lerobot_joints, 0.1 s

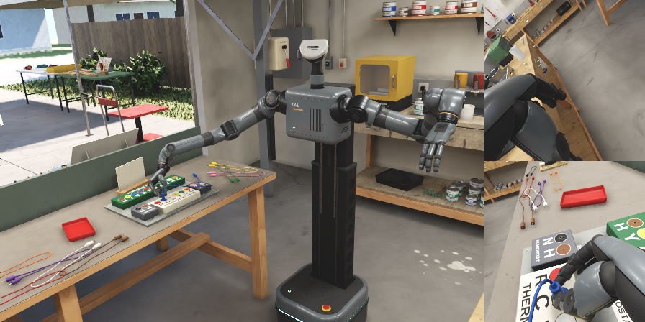R joints 25 51 -8 54 89 -52 14, 649 -488 72, 18 70 -69, 89 -41 -19, 2, tips 16 33 124, 24 58 125, 6 45 63, -14 43 56. L joints -30 64 65 106 86 -91 -12, 332 636 360, 0 0 -100, -100 0 0, 96, tips 17 13 122, 29 -106 123, 6 -107 125, -18 -107 121. Torso joints 760. Base. Camera 1761 1093 879, -69 -65 -33, -67 74 -6
{"right_j1.pos": 25.5, "right_j2.pos": 50.8, "right_j3.pos": -7.6, "right_j4.pos": 54.3, "right_j5.pos": 88.8, "right_j6.pos": -52.1, "right_j7.pos": 14.2, "right_grip.pos": 2, "right_thumb_x.pos": 16.1, "right_thumb_y.pos": 33.1, "right_thumb_z.pos": 123.6, "right_index_x.pos": 24.4, "right_index_y.pos": 57.5, "right_index_z.pos": 124.7, "right_middle_x.pos": 5.6, "right_middle_y.pos": 45.3, "right_middle_z.pos": 63.3, "right_ring_x.pos": -13.6, "right_ring_y.pos": 42.8, "right_ring_z.pos": 56.3, "left_j1.pos": -30.1, "left_j2.pos": 64.2, "left_j3.pos": 65.1, "left_j4.pos": 106.5, "left_j5.pos": 86.1, "left_j6.pos": -91.4, "left_j7.pos": -12.5, "left_grip.pos": 100, "left_thumb_x.pos": 16.8, "left_thumb_y.pos": 12.6, "left_thumb_z.pos": 122.0, "left_index_x.pos": 29.1, "left_index_y.pos": -106.0, "left_index_z.pos": 123.5, "left_middle_x.pos": 5.6, "left_middle_y.pos": -106.9, "left_middle_z.pos": 124.6, "left_ring_x.pos": -18.0, "left_ring_y.pos": -107.0, "left_ring_z.pos": 121.0, "t1.pos": 759.5, "forward.pos": 0.0, "left.pos": 0.0, "turn_left.pos": 0.0}

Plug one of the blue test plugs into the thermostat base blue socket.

{"right_j1.pos": 25.1, "right_j2.pos": 51.1, "right_j3.pos": -7.6, "right_j4.pos": 55.2, "right_j5.pos": 88.5, "right_j6.pos": -52.1, "right_j7.pos": 14.9, "right_grip.pos": 0, "right_thumb_x.pos": 17.5, "right_thumb_y.pos": 45.9, "right_thumb_z.pos": 119.7, "right_index_x.pos": 23.4, "right_index_y.pos": 47.0, "right_index_z.pos": 120.7, "right_middle_x.pos": 5.6, "right_middle_y.pos": 45.4, "right_middle_z.pos": 63.3, "right_ring_x.pos": -13.4, "right_ring_y.pos": 42.6, "right_ring_z.pos": 56.4, "left_j1.pos": -30.1, "left_j2.pos": 64.2, "left_j3.pos": 65.2, "left_j4.pos": 106.4, "left_j5.pos": 86.2, "left_j6.pos": -91.4, "left_j7.pos": -12.5, "left_grip.pos": 100, "left_thumb_x.pos": 16.8, "left_thumb_y.pos": 12.6, "left_thumb_z.pos": 122.0, "left_index_x.pos": 29.1, "left_index_y.pos": -105.9, "left_index_z.pos": 123.5, "left_middle_x.pos": 5.6, "left_middle_y.pos": -106.9, "left_middle_z.pos": 124.6, "left_ring_x.pos": -18.0, "left_ring_y.pos": -107.0, "left_ring_z.pos": 121.0, "t1.pos": 759.4, "forward.pos": 0.0, "left.pos": 0.0, "turn_left.pos": 0.0}
